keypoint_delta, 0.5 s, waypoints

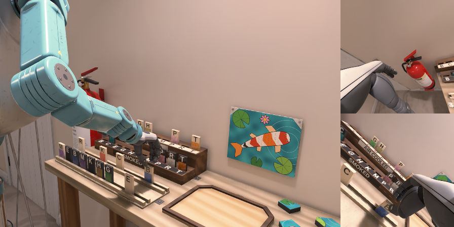R -62 397 877, 13 98 16, 63 -21 75, 19, tips 15 30 124, 21 64 125, 4 64 125. L -501 47 1156, 0 100 0, -9 0 -100, 96, tips 15 12 123, 21 -106 124, 4 -106 125. Base. Camera 489, 1 26 97, 100 -3 0

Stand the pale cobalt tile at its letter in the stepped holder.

R501534502508497512488503488t500507500i500492500m500489500 L500499500 B499501500
